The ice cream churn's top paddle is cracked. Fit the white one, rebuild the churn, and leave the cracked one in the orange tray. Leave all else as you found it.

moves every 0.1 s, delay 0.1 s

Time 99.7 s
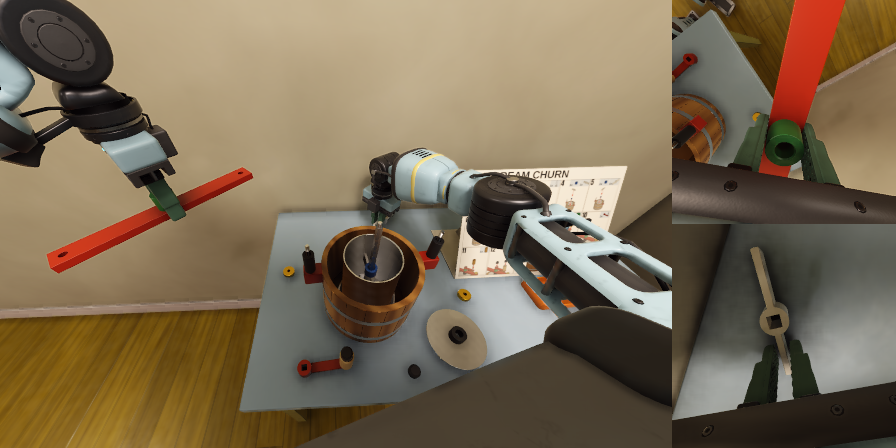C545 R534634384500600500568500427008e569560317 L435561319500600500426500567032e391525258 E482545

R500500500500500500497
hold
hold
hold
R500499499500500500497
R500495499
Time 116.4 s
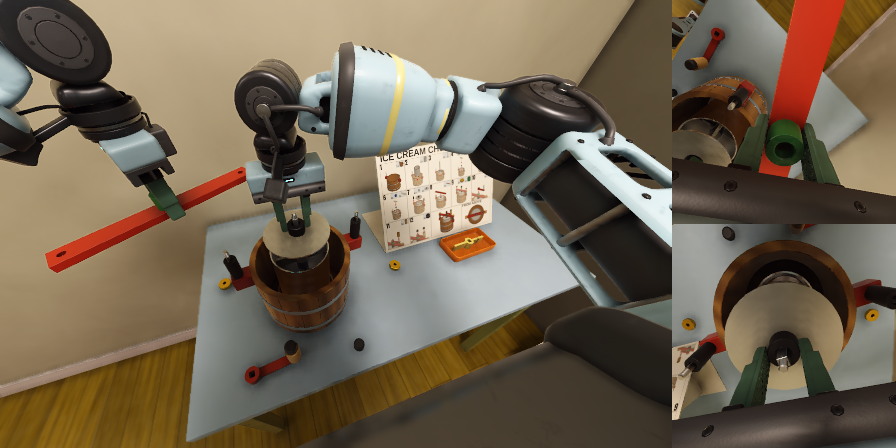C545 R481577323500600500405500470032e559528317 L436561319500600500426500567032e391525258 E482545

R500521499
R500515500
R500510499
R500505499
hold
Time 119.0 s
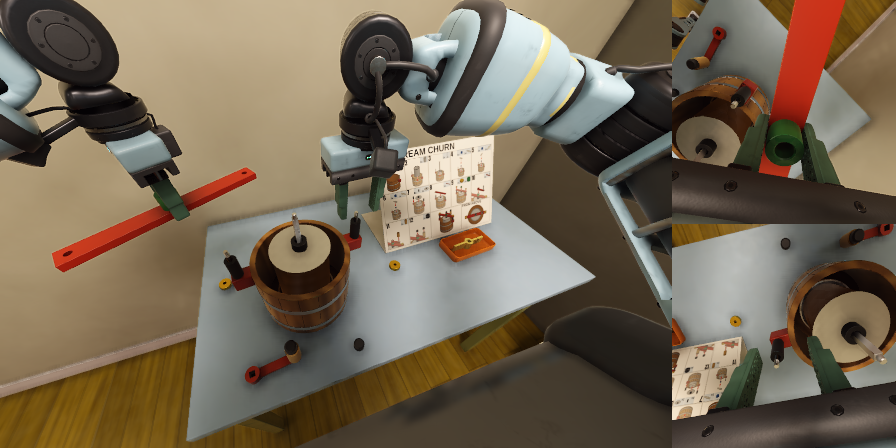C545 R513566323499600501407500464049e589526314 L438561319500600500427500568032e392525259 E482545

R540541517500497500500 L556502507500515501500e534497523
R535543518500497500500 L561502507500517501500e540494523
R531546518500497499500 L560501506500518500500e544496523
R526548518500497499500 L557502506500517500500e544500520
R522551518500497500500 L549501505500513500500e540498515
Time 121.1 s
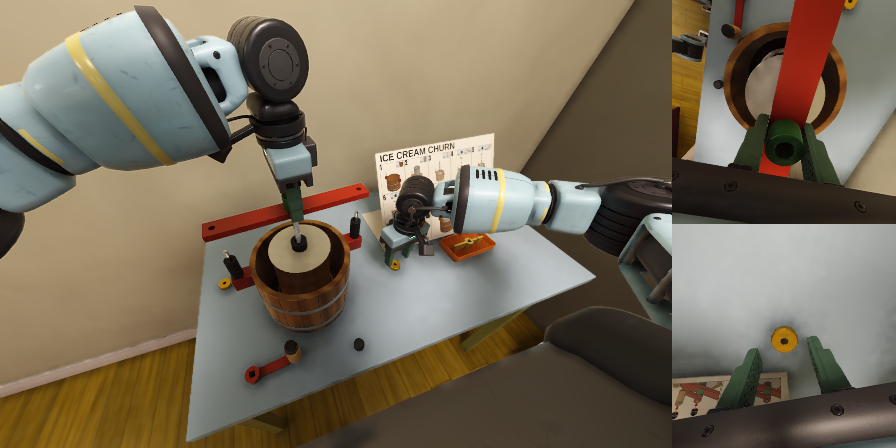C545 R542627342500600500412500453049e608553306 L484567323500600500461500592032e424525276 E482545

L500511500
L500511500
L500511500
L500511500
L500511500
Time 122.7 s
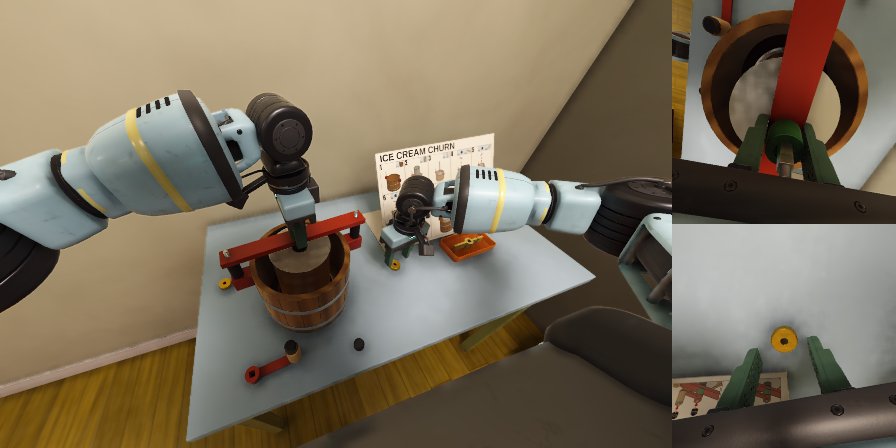C545 R542627342500600500412500453049e608553306 L484584324501600500461500592032e421535277 E482545

hold
hold
hold
L500499500
L500495500
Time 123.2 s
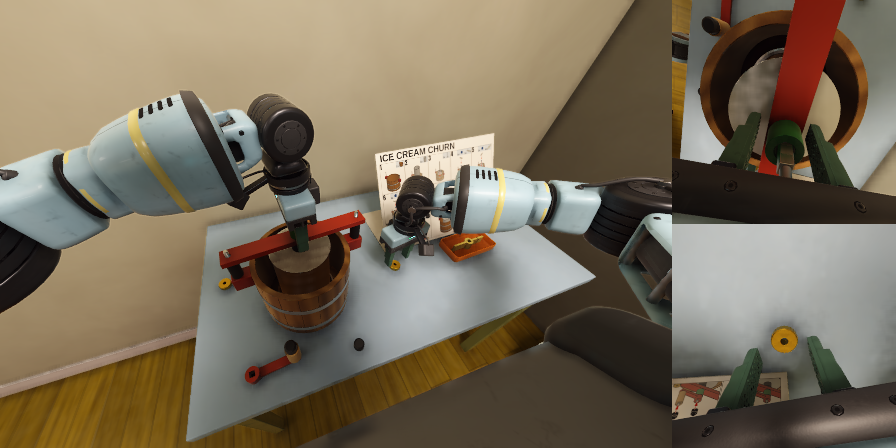C545 R542627342500600500412500453049e608553306 L484585324500600500461500592048e422535277 E482545

L500489500
L500477499e502485499
L500466499e503479498
L500459500500498500500e505478498
L497459500500495500500e505477497
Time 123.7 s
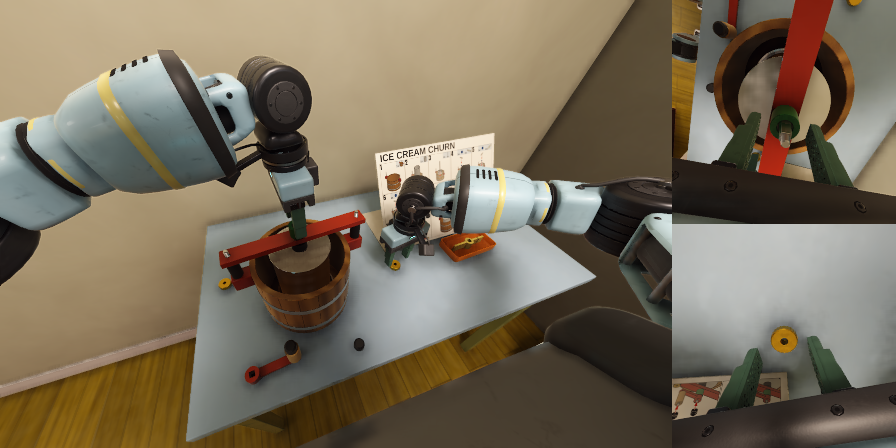C545 R542627342500600500412500453049e608553306 L483573324500600500460500592048e422529277 E482545

L488469501500488500500
L478482501500479500500
L466497502500468499500
L457513503500459500500
L456523503500453500500e467508488
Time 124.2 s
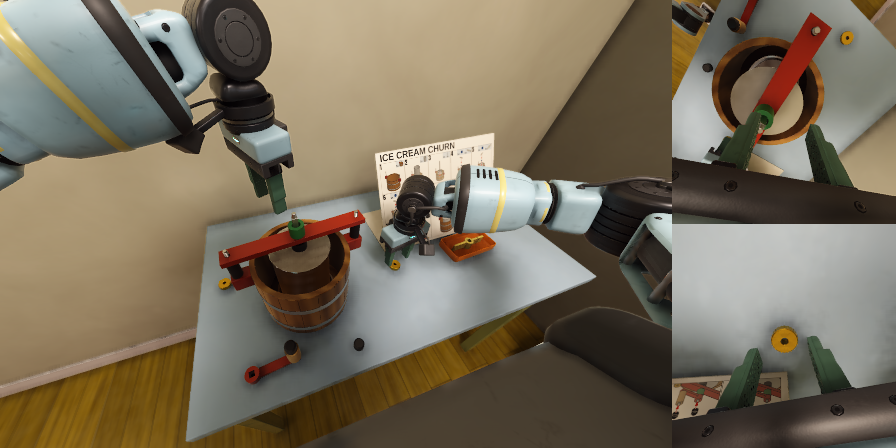C545 R542627342500600500412500453049e608553306 L472562324500600500427500569048e417522274 E482545

L460527502500450500500e470509488
L463529502500450500500e474511489
L466532502500449500500e477513490
L469532502500449500500
L470532502500449500500
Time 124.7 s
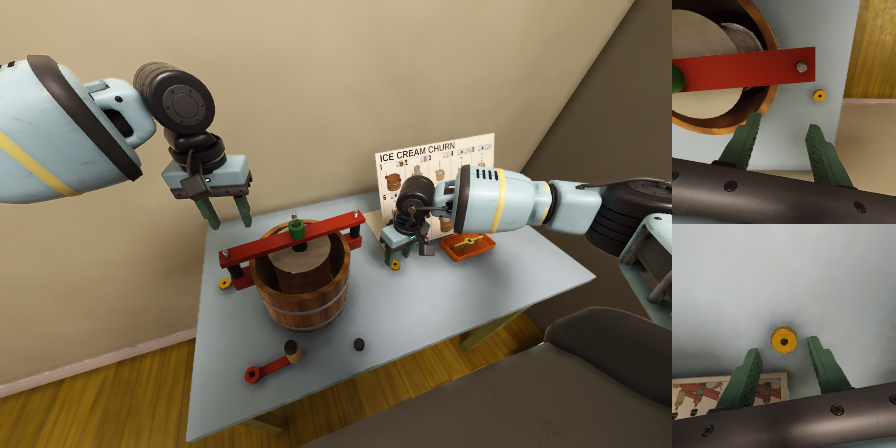C545 R542627342500600500412500453049e609553306 L451578325500600500402500481048e402528267 E482545

L472533502500449500500
L474536501500449500500e486514491
L476538501500449500500e488514492
L477540502501449500500e490518494
L478546501500449500500e492522495
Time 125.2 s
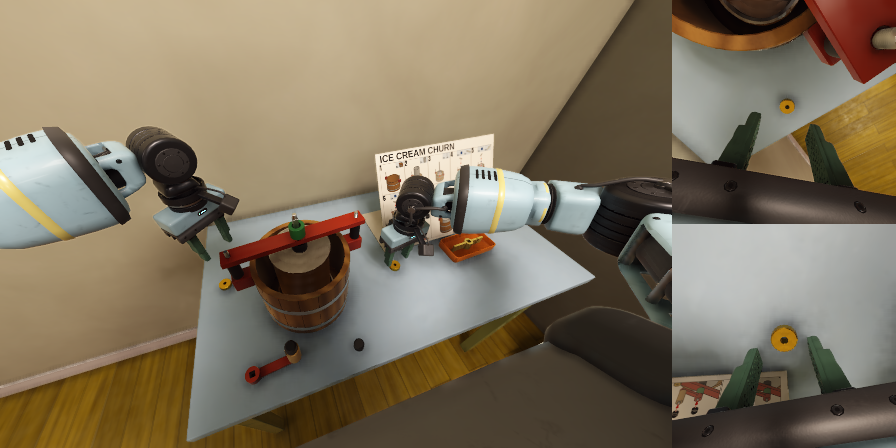C545 R542627342500600500412500453049e608553306 L437598327500600500460500408048e394537263 E482545

L481547501500450500500e495522496
L486549501500456500500e498523497
L491546501501463500500
L495534501501476501500
L498522500500488501500
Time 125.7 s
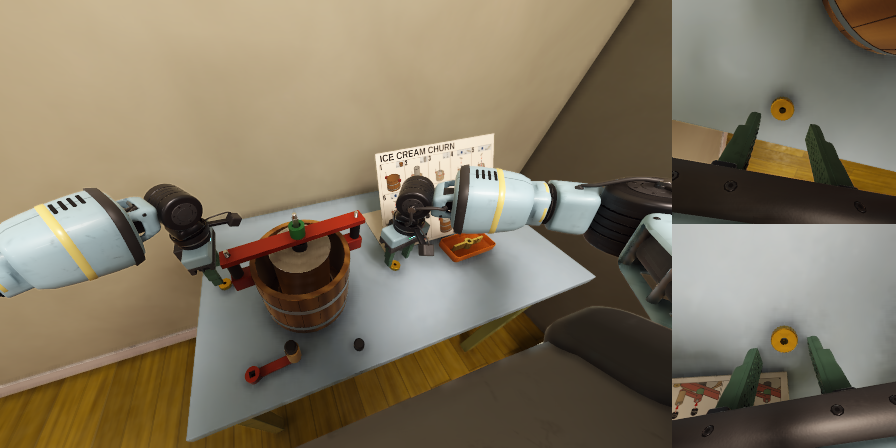C545 R542627342500600500412500453049e608553306 L428623327500600500539500408048e392550261 E482545

L500510500500495500500
hold
hold
R500505499500500500493 L500505500500501500493
R500510499 L500510500
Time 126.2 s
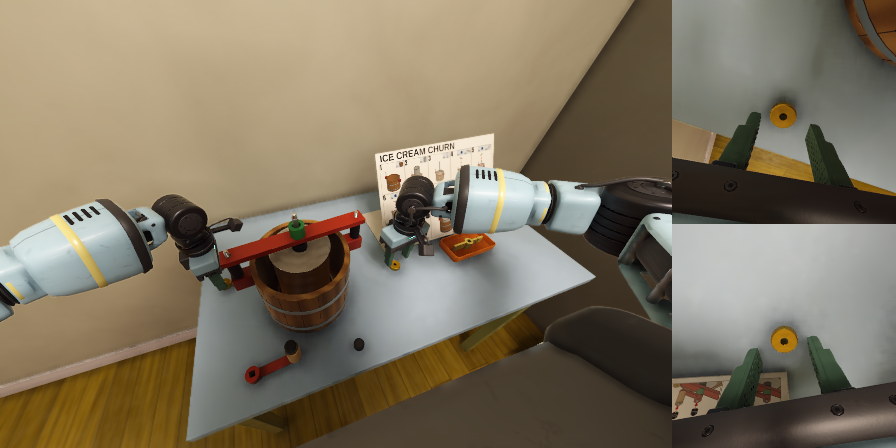C545 R542627342500600500412500453049e608553306 L428628327500600500546500411047e392553261 E482545

R500515500 L501515500
R500517500 L501516501
R500515500 L500514501
R500509500 L499509500
R500504500 L500504500
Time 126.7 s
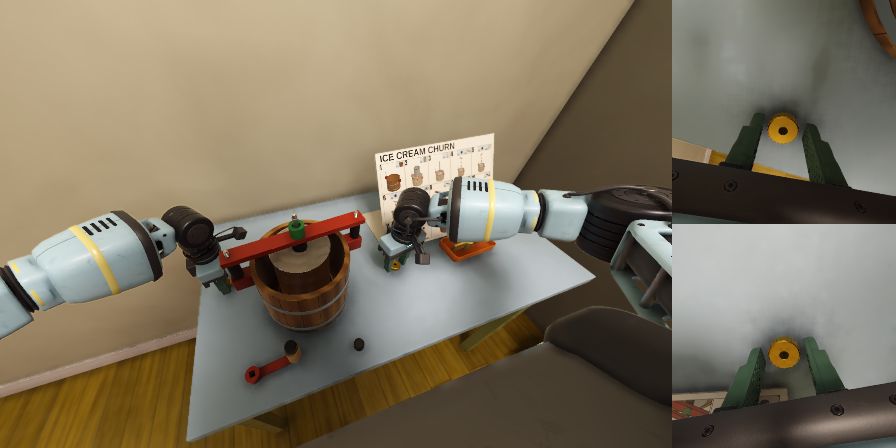C545 R542635342500600500412500453042e607556306 L428635327500600500545500411041e394557262 E482545

R500501500 L500502500
hold
hold
R500500500500500500494 L500500500500500500494
hold
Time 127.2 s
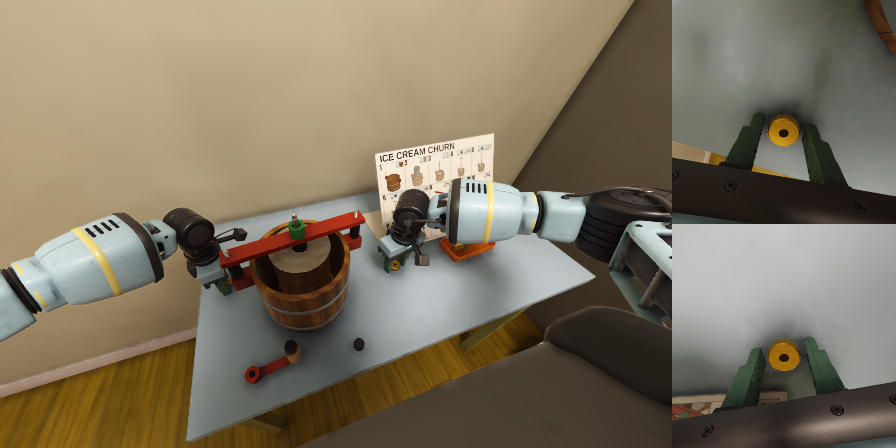C545 R542636342500600500412500453042e607557306 L428636327500600500545500411041e394558262 E482545

R500500500500500500494 L500500500500500500494
hold
R500500500500500500494 L500500500500500500494
hold
R500500500500500500494 L500500500500500500494
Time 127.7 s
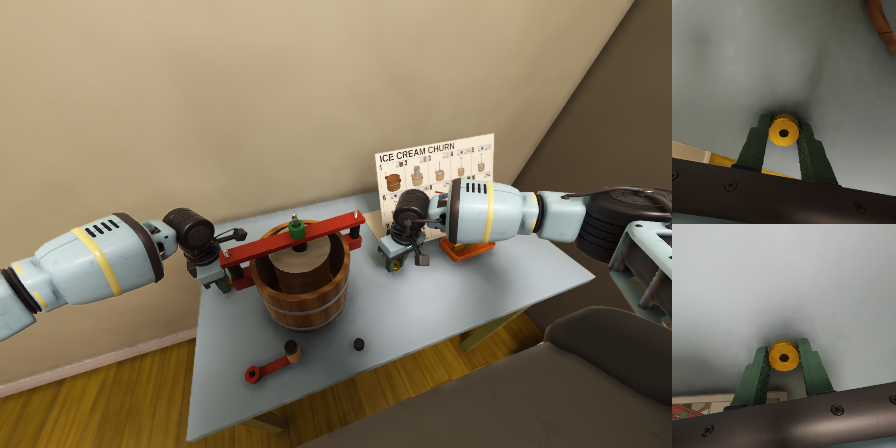C545 R542636342500600500412500453030e607557307 L428636327500600500545500411029e394558262 E482545

hold
R500499500 L500499500
R500496500 L500495500
R500491500 L500488500
R499479500500498500500 L501474499500501500500e495483499
R498467500500496500500 L502459499500502500500e493475498
R497455500500494500500 L503447498500504500500e493472498
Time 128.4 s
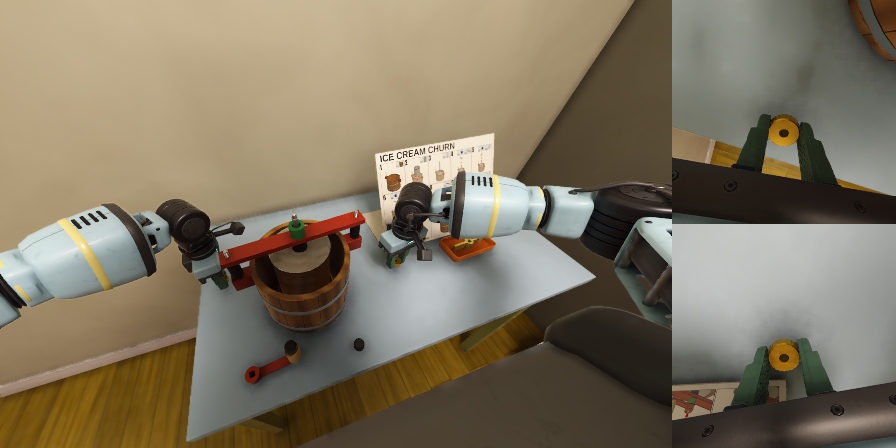C545 R542629342500600500413500451030e608555306 L429628327500600500544500410029e393554261 E482545

R495448499500492500500 L505442496500506500500e493471496
R491446499500490500500 L508439494500506500500e495469496
R488446499500489500500 L512440491499507500500
R484447499499488499500 L515442489499507500500
R481448499499487499500 L518444487500507500500
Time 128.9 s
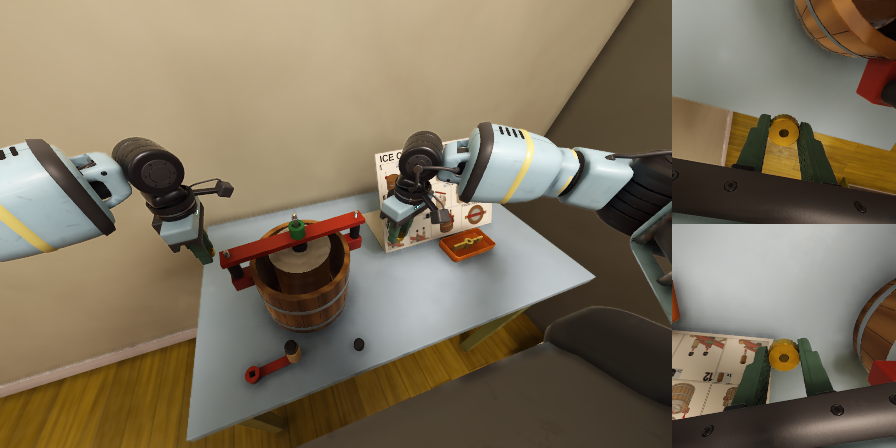C545 R537600342500600501423500437030e608544307 L433596324500600500533500406029e390538260 E482545

R476450499500488500500e481476509 L522446484500507500500e503471499
R473452498500488500500 L526450481499506500500
R468456497500489500500 L528464480499505500500
R464461498500490500500 L526479481500504500500
R464474498500492500500 L519496487
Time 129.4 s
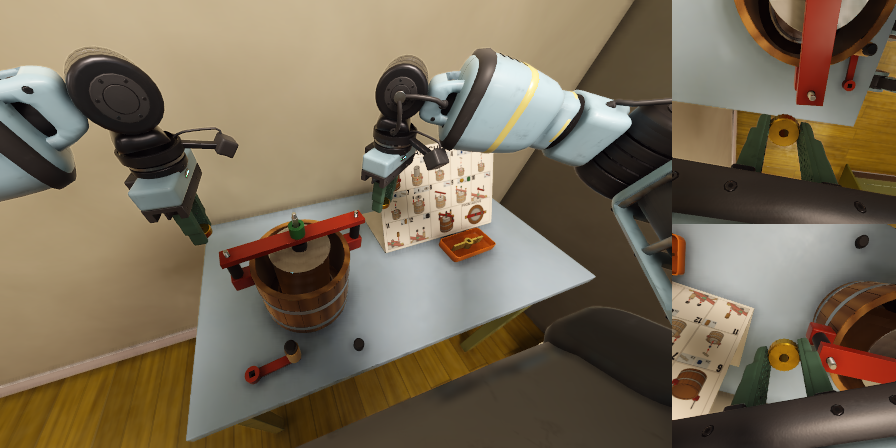C545 R522574340500600500439500421030e596532313 L446571314499600500523500403029e392525259 E482545

R468488498500494500500 L511507493500501499500
R479501499500496500500 L505509497
R489508500500497501500
R496508500
hold
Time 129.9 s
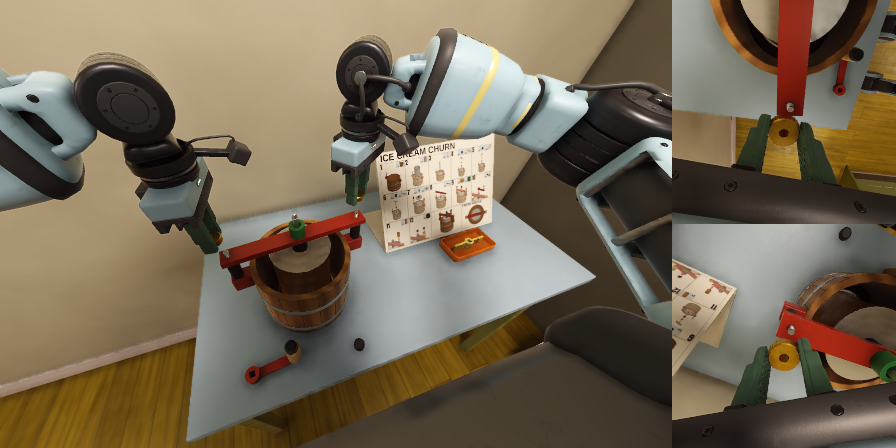C545 R510571339500600500447500415030e583530316 L450572311500600500521500402029e393525260 E482545

hold
hold
R501502495500493500500 L504502499500494500500
R502505490500487500500 L508505499500488500500
R502509491500484500500e505501499 L508508499500485500500
R501512495500485500500 L505510500500484500500
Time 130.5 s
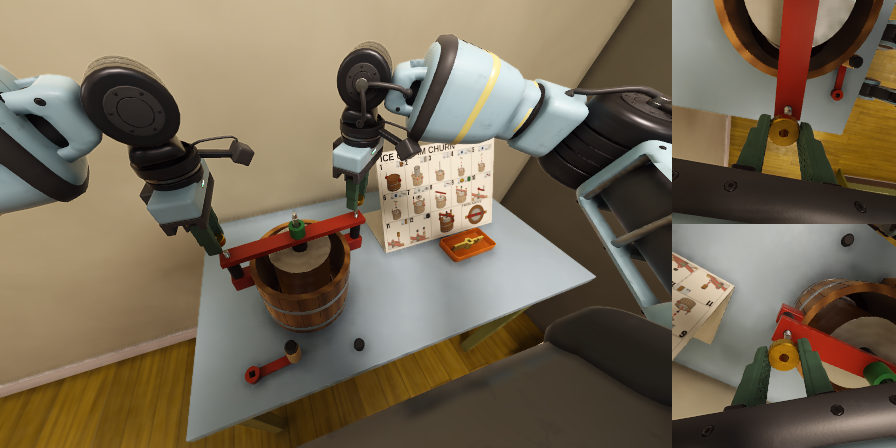C545 R511573337500600500455500411030e585531316 L452573311500600500530500405029e393525261 E482545

R500512498500491500500 L502511500500490500500
R500511499 L500510500
R500505500 L500505500
hold
hold
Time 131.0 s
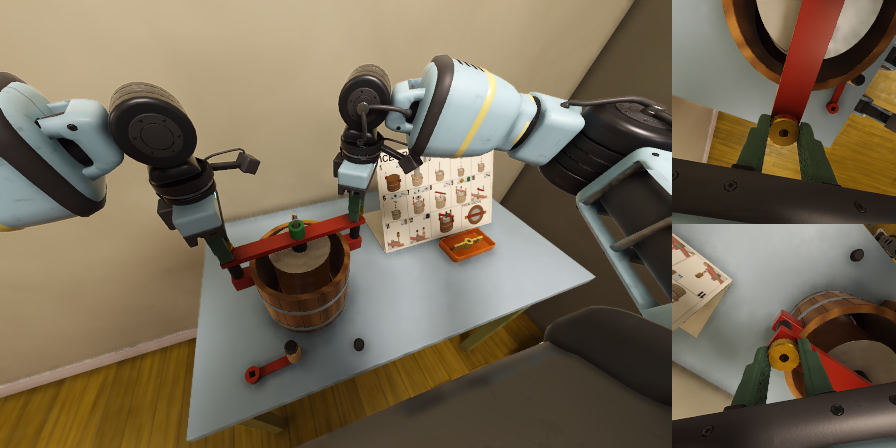C545 R511578336500600500469500405030e586533316 L453579311500600500544500410029e394527261 E482545

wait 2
L499499500
R499500500500503500500 L499499500500502500500
R499500500500517500500 L499499500500516500500
R499500500500533500500 L499499500500533500500e501499500
R499500500500545500500 L499499500500545500500
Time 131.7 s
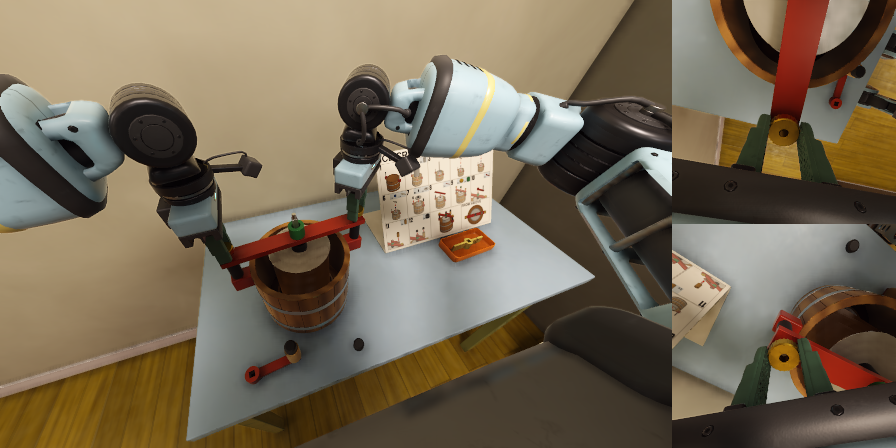C545 R511578336500600500452500412030e585533316 L453579311500600500527500404029e394528261 E482545

R500500500500551500500e501495499 L499499500500552500500
R499500500500554500500 L499499500500555500500
R499500500501555500500 L499499500500555500500
R499500500501555500500 L499499500500555500500
R500500500501555500500e501495499 L499499500500555500500e500504501
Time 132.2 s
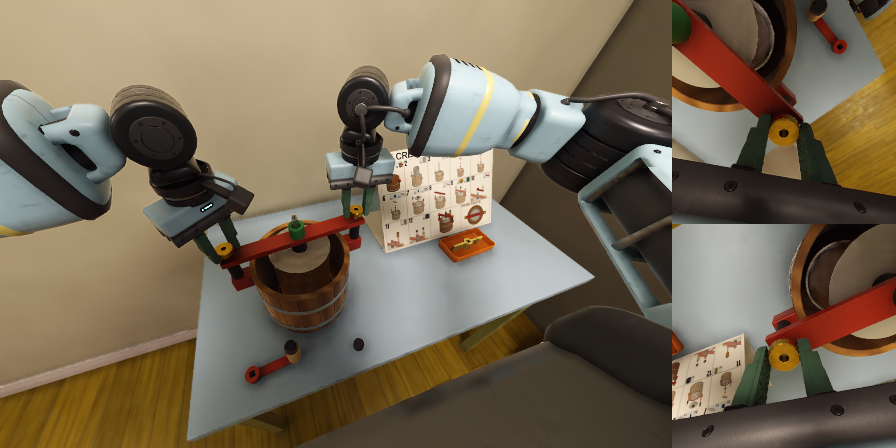C545 R511579336500600500400500491030e585532316 L453579311500600500435500424029e393530262 E482545

R500500500501556500500 L499499500500555500500
R500500500501555500500 L499499500500555500500
R500500500501555500500e500495499 L499499500500555500500e501501501
R500500500501555500500 L499499500500555500500
R500500500501555500500 L499499500500555500500
